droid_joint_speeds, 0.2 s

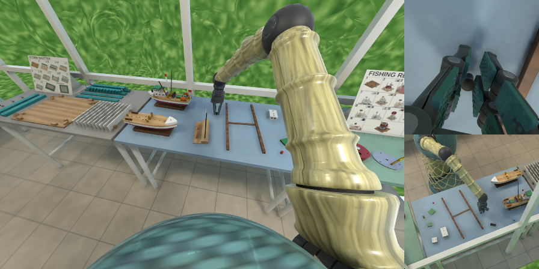R joints 122 9 10 73 -18 -51 30, 916 -253 838, -1 0 -100, -35 -94 1, 14. Torso joints 557. Base. Camera 132 -14 1408, 70 -12 -71, -16 -99 0

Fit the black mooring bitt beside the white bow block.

[0.24, -0.07, 0.02, 0.08, 0.07, -0.17, 0.04, 1.00, 0.000, 0.000, 0.000, 0.00]
